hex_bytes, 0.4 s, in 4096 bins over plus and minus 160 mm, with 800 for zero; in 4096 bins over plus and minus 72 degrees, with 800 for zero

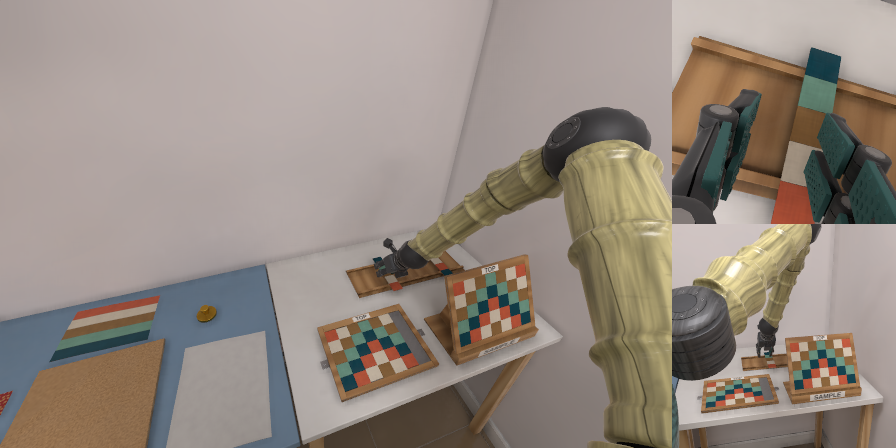R 182 718 771, -21 78 59, 95 1 31, 45. Base. Camera 802, 0 56 83, 100 0 0

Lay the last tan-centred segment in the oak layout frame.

9309658FD7EB8167F3990800800800
